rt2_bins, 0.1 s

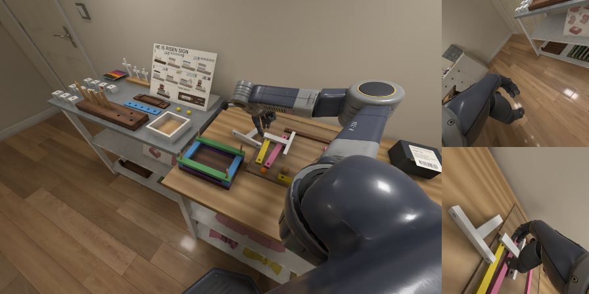R 439 -500 92, -35 -18 -92, 47 -88 -1, 42, tips 15 18 124, 24 75 125, 6 75 125, -10 40 66, -22 39 59. L 385 410 144, 0 0 -100, -99 -17 0, 32, tips 15 -23 124, 23 -70 125, 7 -70 125, -10 -40 66, -22 -39 59. Base. Head -34 46. Camera 99 -46 544, 57 -39 -72, -56 -83 0

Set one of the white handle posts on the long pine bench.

0 123 115 124 126 132 125 142 128 128 128 128 128 128 128 128 128 128 128 128 128 128 128 128 128 128 128 128 128 169 128 128 128 128 128 128 128 128 128 128 128 128 128 128 128 128 128 128 128 128
